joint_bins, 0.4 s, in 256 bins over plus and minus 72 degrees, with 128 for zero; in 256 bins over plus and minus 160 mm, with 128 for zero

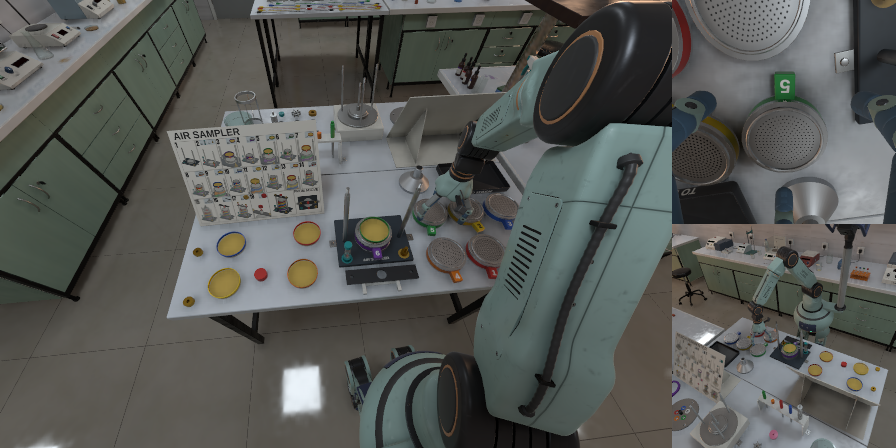R joints 26 25 107 6 41 -72, 416 -210 92, 0 0 -100, 75 66 0, 119, tips 0 -68 147, 58 34 147, -58 34 147. Torso joints 271. Base. Head -12 56. Camera 43 195 679, 55 -12 -83, -21 -98 0

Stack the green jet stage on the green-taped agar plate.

128 130 126 128 128 128 215 128 128 128 128 128 128 128 128 128 128 128 128 128 128 128
